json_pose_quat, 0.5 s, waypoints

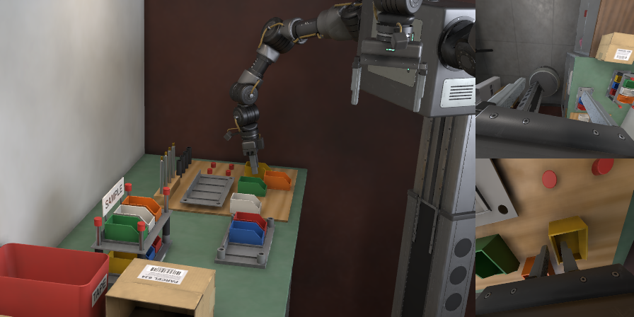R 245 -592 48, -18 10 -98, -50 -87 0, 24. L 400 370 546, 0 0 -100, 76 -65 0, 110. Base. Camera 1140 1410 840, -36 -87 -33, -93 37 4
{"right": {"position": [0.245, -0.592, 0.048], "rotation": [0.027, -0.960, 0.258, 0.102], "gripper": 0.024}, "left": {"position": [0.400, 0.370, 0.546], "rotation": [0.001, -0.907, -0.420, 0.002], "gripper": 0.110}, "base": [0.000, 0.000, 0.000]}

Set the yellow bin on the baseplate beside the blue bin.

{"right": {"position": [0.245, -0.592, 0.053], "gripper": 0.000}, "left": {"position": [0.400, 0.369, 0.546]}}
